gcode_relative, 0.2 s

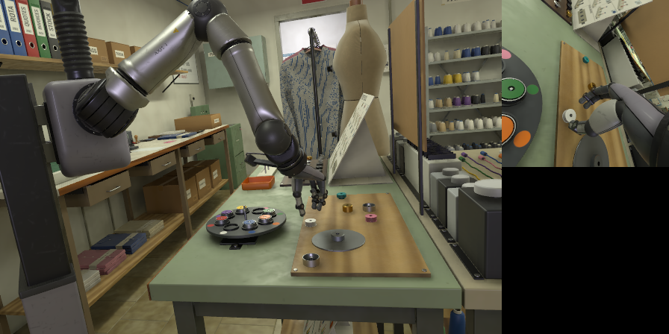R 416 -370 41, 0 0 -100, 99 12 0, 34, tips 12 16 105, 20 62 106, 6 62 105, -8 34 56. Base. Camera -76 -975 304, 49 85 -20, 85 -52 -11

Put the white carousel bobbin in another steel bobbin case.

G91 G1 X-0.1 Y-0.1 Z-8.2 A0.0 B0.0 C0.0 S33.7
